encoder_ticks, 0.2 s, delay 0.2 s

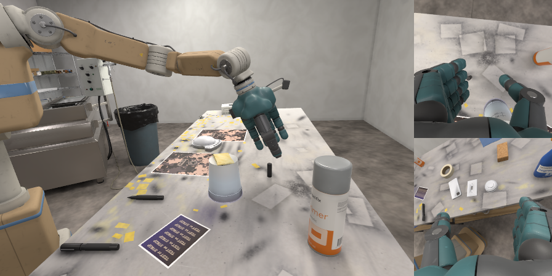R joints 32 34 81 67 -86 71, 648 -263 1159, 35 56 -75, 55 -77 -31, 156, tips 0 -96 181, 43 93 184, 14 93 184, -14 93 184, -43 93 184. L joints 3 71 76 -124 68 -49, 452 760 1094, 27 30 -91, 77 -63 2, 76, tips 0 53 181, 43 -49 184, 14 -49 184, -14 -49 184, -43 -49 184. Torso joints 736. Camera 916 263 1345, -82 47 -32, 52 85 -8
2414,2439,2970,2805,1070,2853,156,0,-96,181,43,93,184,14,93,184,-14,93,184,-43,93,184,2079,2852,2909,634,2824,1494,76,0,53,181,43,-49,184,14,-49,184,-14,-49,184,-43,-49,184,736

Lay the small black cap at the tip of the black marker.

2416,2439,2966,2804,1071,2851,156,0,-96,181,43,93,184,14,93,184,-14,93,184,-43,93,184,2016,2857,2881,668,2789,1505,76,0,52,181,43,-49,184,14,-49,184,-14,-49,184,-43,-49,184,736
